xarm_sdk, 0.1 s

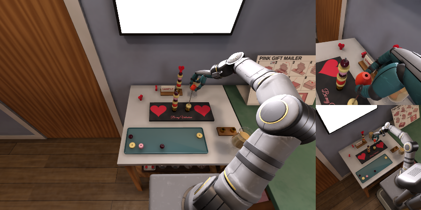R 540 -28 217, -21 36 -91, 87 49 0, 14, tips 13 21 104, 13 57 105, 6 38 54. Base. Head -1 50. Camera 17 157 696, 65 -1 -76, -1 -100 0
arm.set_servo_cartesian([540.1, -28.2, 217.3, -179.7, -24.8, 119.4])
arm.set_gripper_position(143)
arm.move_thumb(12.7, 21.4, 104.4)
arm.move_index(12.6, 57.5, 105.0)
arm.move_middle(5.6, 37.7, 53.8)
base.move(0.0, 0.0, 0.0)
head.move(-0.7, 49.6)

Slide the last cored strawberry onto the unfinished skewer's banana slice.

arm.set_servo_cartesian([550.2, -26.9, 211.0, -179.7, -24.8, 116.9])
arm.set_gripper_position(0)
arm.move_thumb(13.5, 28.5, 103.1)
arm.move_index(13.6, 50.0, 103.4)
arm.move_middle(5.6, 37.7, 53.7)
base.move(-0.1, -0.1, 0.0)
